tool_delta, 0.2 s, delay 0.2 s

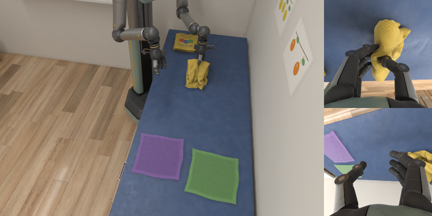R -10 1027 1176, 18 96 -23, 32 16 93, 55, tips 0 -37 145, 23 36 146, 0 36 147, -23 36 147. L 279 1147 1401, -2 100 -8, -18 -9 -98, 2, tips 0 6 142, 23 -6 144, 0 -14 147, -23 -7 145. Base. Camera 2071, 0 77 64, 100 0 0

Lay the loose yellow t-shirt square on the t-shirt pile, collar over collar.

R500500500500500500501t500500500i500500500m500500500r500500500 L500466526500500500498t500492496i500502499m500509497r500504499 B500500500
